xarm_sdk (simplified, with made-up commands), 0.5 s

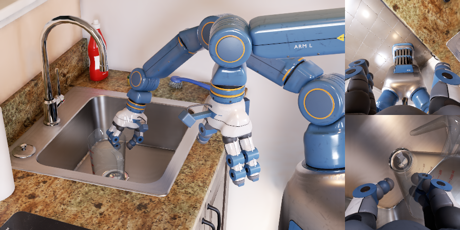R 372 -668 858, 36 0 -93, 93 0 36, 28, tips 0 -27 116, 15 24 117, -15 24 117. L 447 -6 1227, 0 0 -100, 0 -100 0, 115, tips 0 72 116, 15 -71 117, -15 -71 117. Camera 920 670 1766, -41 -77 -49, -88 47 0
right.set_servo_cartesian([372.0, -668.2, 858.3, 158.8, 0.1, 90.2])
right.set_gripper_position(211)
right.move_thumb(0.0, -26.9, 115.6)
right.move_index(14.7, 24.5, 116.8)
right.move_middle(-14.8, 23.9, 116.9)
left.set_servo_cartesian([447.3, -5.9, 1227.3, -180.0, 0.0, 0.0])
left.set_gripper_position(850)
left.move_thumb(0.0, 72.0, 115.6)
left.move_index(15.2, -70.7, 117.3)
left.move_middle(-15.2, -70.7, 117.3)

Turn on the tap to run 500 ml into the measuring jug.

right.set_servo_cartesian([364.3, -674.7, 929.3, 157.0, 4.2, 93.1])
right.set_gripper_position(217)
right.move_thumb(0.0, -26.5, 115.8)
right.move_index(14.7, 25.8, 116.5)
right.move_middle(-14.8, 25.0, 117.0)
